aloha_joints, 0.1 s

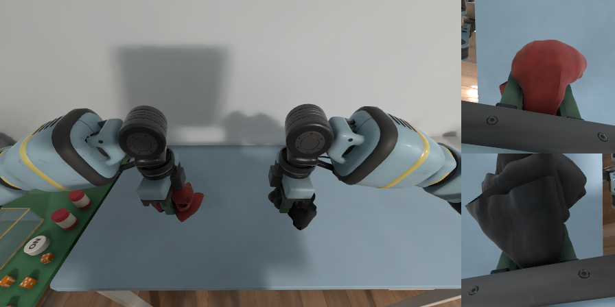R joints 107 34 -76 113 87 -101 -11, 441 -128 972, 0 0 -100, -100 2 0, 24. L joints 106 37 -75 115 88 -102 -15, 438 144 969, -1 0 -100, 100 -2 -1, 24. Torso joints 421. Base. Head 0 40. Camera 191 0 1339, 77 0 -64, 0 -100 0
[1.857, 0.649, -1.317, 2.004, 1.532, -1.772, -0.254, 0.22, 1.869, 0.601, -1.325, 1.981, 1.527, -1.769, -0.193, 0.21, 0.421, 0.000, 0.000, 0.000, 0.001, 0.698]

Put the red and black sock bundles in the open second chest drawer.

[1.856, 0.650, -1.316, 2.004, 1.533, -1.772, -0.255, 0.20, 1.869, 0.599, -1.326, 1.979, 1.527, -1.770, -0.193, 0.20, 0.421, -0.003, -0.006, 0.000, 0.000, 0.698]
